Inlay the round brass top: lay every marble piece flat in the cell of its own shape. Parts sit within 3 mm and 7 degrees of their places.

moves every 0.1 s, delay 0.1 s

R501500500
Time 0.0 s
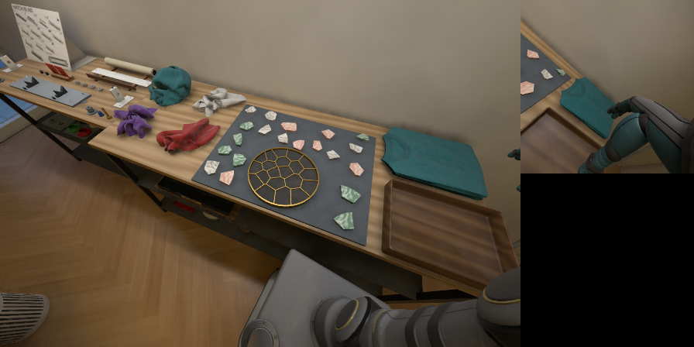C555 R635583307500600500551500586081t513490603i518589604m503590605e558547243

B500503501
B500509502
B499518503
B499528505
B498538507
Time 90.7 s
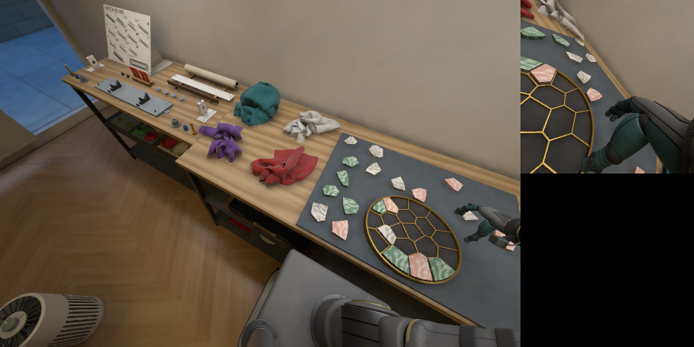C555 R645637303498600504533497594072t513497604i518581605m504581606e583555236

R481502570501519501500
R481503571502519501500
R481504571502519502500
R481504570502519502500
R481505570501519502500
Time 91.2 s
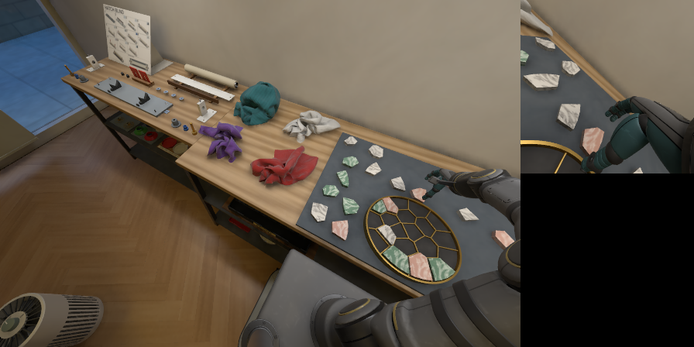C555 R636638335496600507560497580072t513497604i518581605m504581606e578557258

R481506570501519501500
R482507570500519501500
R482508569501518501500
R483510568501518502500
R485511561501517502500
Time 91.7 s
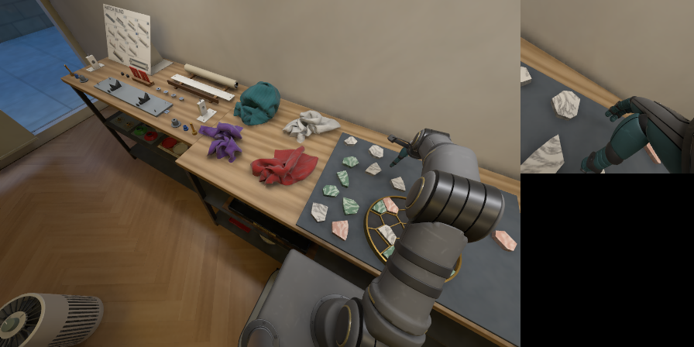C555 R627641368494599510581499559072t513497604i518581605m504581606e568572284

R487513552500514501500
R490515536500510500500
R494516522500507500500
R498514510
R500512503
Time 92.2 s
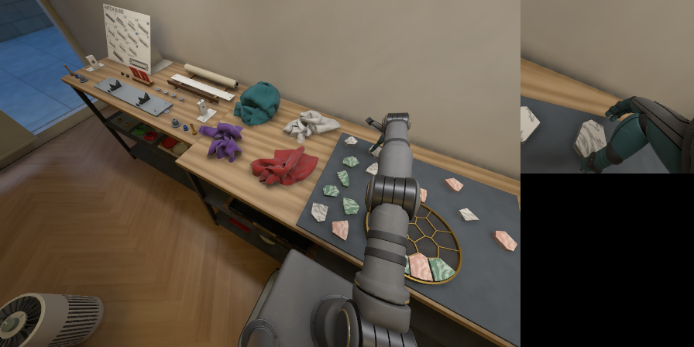C555 R623648384495599510589500545072t513497604i518581605m504581606e568592295

hold
R500503499
hold
hold
hold
R501504500
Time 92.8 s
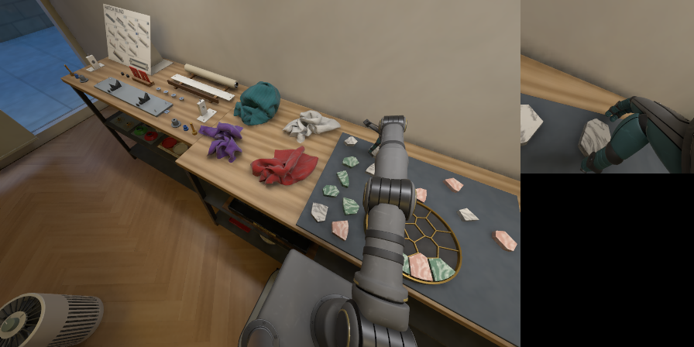C555 R623650384495599510589500545072t513497604i518581605m504581606e567593296

R501508500
R501510500
R500507500t500503500i500496500m500498500
Rt500509500i500491500m500492500
Rt500512500i500487500m500488500
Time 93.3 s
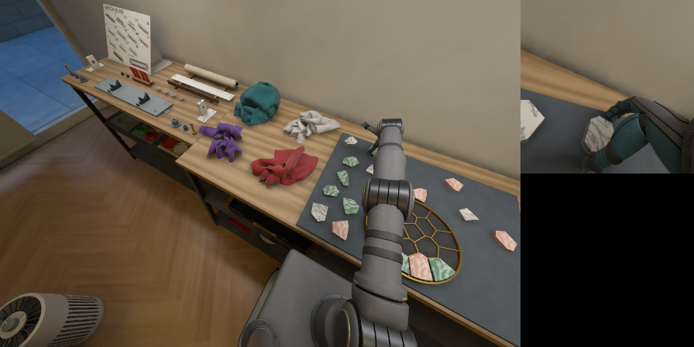C555 R623653385495599510589500545066t513500605i518577605m504579606e568595296

Rt500512500i500493500m500488500
R501500499t500504500i500495500m500499500
Ri500499500m500500499
Rt500507500i500496500m500498499
Rt500511500i500494500m500496499
R500498500t500512500
R500491499i499493500m500495500
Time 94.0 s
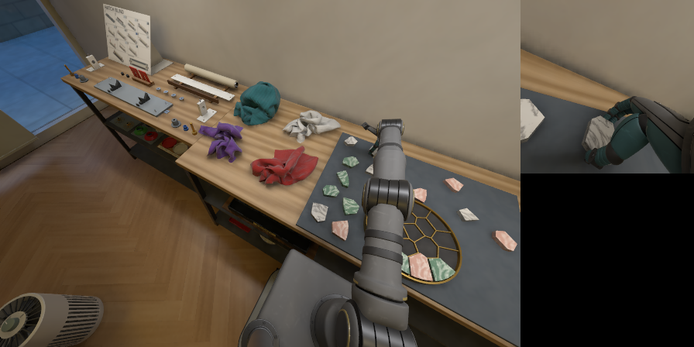C555 R623653384495599510589500545053t513506605i518570605m504574605e568595296

R501482497500498500500
R502476484500490500500t500511499
R502477468499479499500
R502481453499470498500
R501485446499464497500
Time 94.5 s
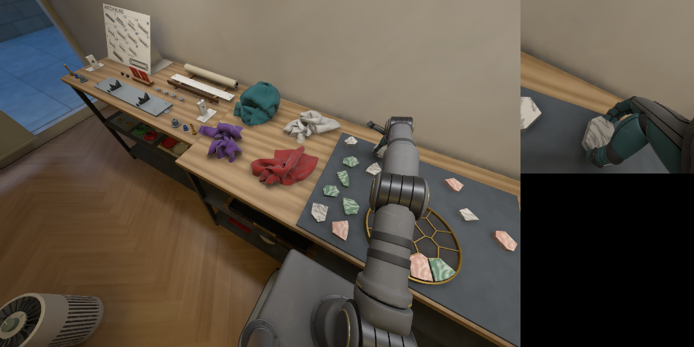C555 R623646377494599509580499560053t513506605i517570606m504573605e568577288

R501489443498462497500
R501490443498461497500
R502491443498460498500
R503491443498460499500
R503492443499460500500
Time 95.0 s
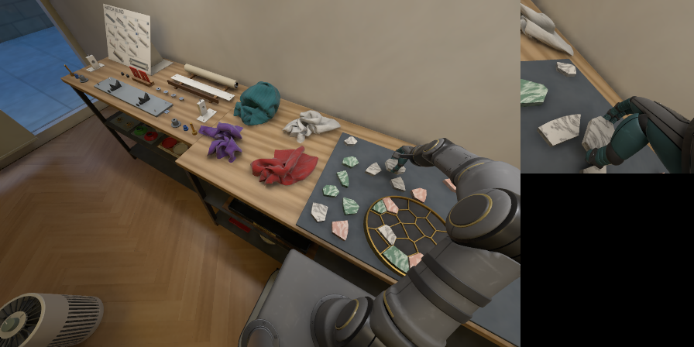C555 R623641351496600503532499595053t513506604i517570606m504573605e584562261

R502494443499460500500
R502495442499460501500
R503496442498460502500
R503497442497461502500
R503499442497461502500
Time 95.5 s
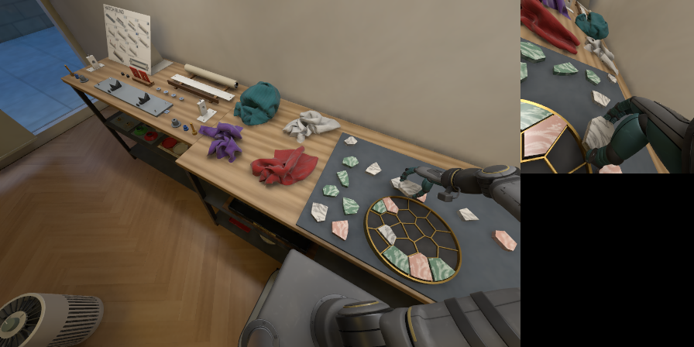C555 R624639325496600498469501595053t513506604i517570606m504573605e592563244

R503500442497461503500
R503501442497461504500
R504502443497462504500
R503504446497463504500
R503506452497468503500
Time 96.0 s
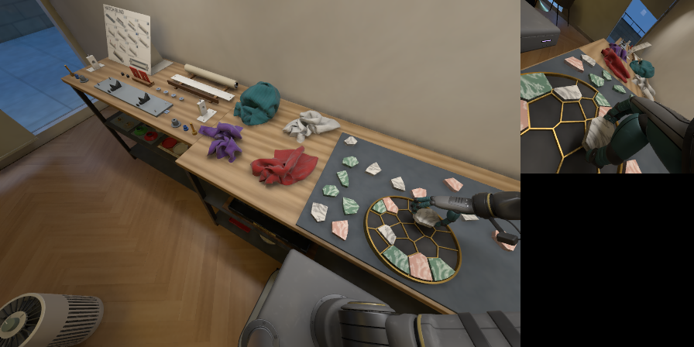C555 R625639296497600492416502554053t513506604i517570606m504573605e597567238

R502509461498474503500
R502511474498483503500
R501513485498490502500
R501512494
R500510498
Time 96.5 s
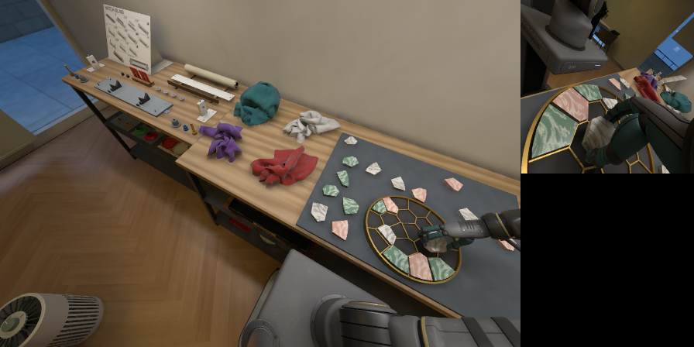C555 R626644285496599489405500530053t513506604i517570606m504573605e599570237

R500506499
hold
hold
hold
R500499499502499500500
R499500497503498500500
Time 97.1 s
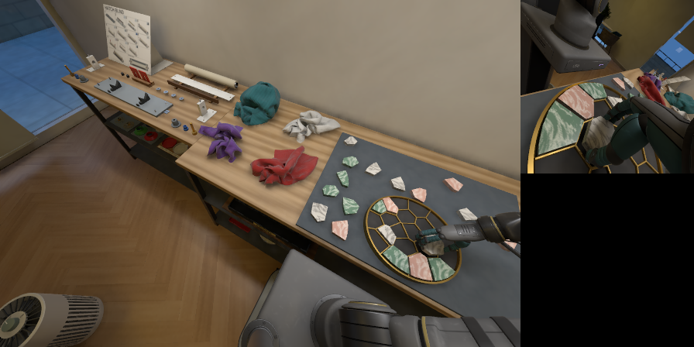C555 R626646284496599488405500530053t513506604i517570606m504573605e599571236

R499504497
R499508498e504505495
R500509500e505506497
R500507500
R500504500
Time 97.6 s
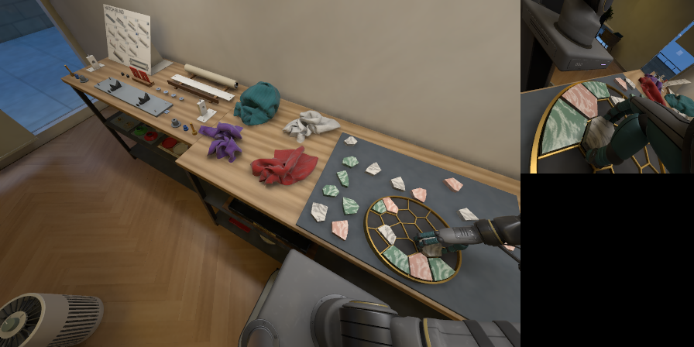C555 R625649284497600491404499528053t513506604i517570606m504573605e601572235

R500503500
hold
hold
Rt499508500i500495500m500496500
Rt500503500i500498500m500499500
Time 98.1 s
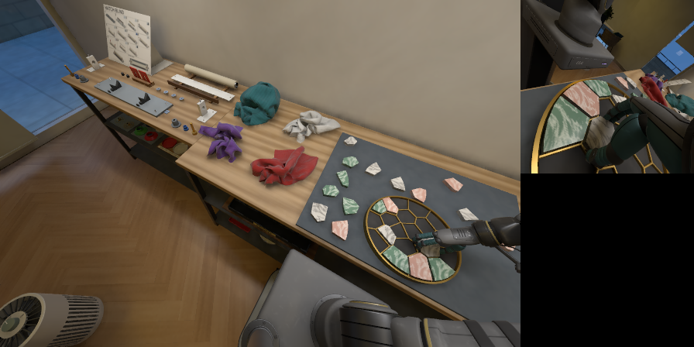C555 R625650283496600491404499528053t513506604i517570606m504573605e601572235

R500501501500500500500t500499500i500501500m500501500
Rt500499500m500502500
Rt500498500i500502500m500502500
R500499500t500498500i500503500m500503500
Rt500497500i500503500
Rt500498500i500504500m500501500
R500498501
